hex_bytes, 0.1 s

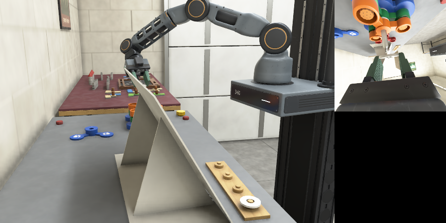R -106 191 1230, 29 67 -68, 92 0 39, 41. Base. Camera 360, 0 25 97, 100 1 0

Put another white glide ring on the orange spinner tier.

7DC7E7845800800800A16800800800
